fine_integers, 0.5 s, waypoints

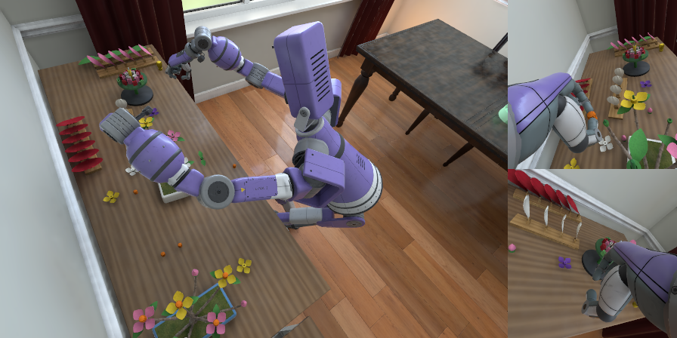R 712 -234 157, 5 1 -100, 97 26 5, 9, tips 17 30 106, 17 65 108, 6 43 74, -10 40 66. L 713 189 244, -2 -27 -96, -93 36 -8, 4, tips 18 -33 106, 18 -60 108, 6 -44 65, -10 -42 58. Base. Camera 262 672 923, 3 -56 -83, -97 -20 11
71191,-23377,15743,18946,24633,664,928,1740,2953,10635,1749,6455,10799,582,4308,7368,-1010,4021,6566,71264,18938,24386,16528,-24462,3205,376,1766,-3345,10609,1816,-6013,10773,640,-4430,6469,-994,-4218,5783,0,0,0

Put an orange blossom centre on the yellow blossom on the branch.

71215,-23411,15698,18949,24637,670,915,1737,2963,10634,1732,6441,10788,570,4319,7390,-1012,4008,6493,70248,10149,23813,17965,-23583,3419,6,1769,-3658,10513,1859,-5786,10684,640,-4420,6485,-997,-4216,5818,19,-11,0
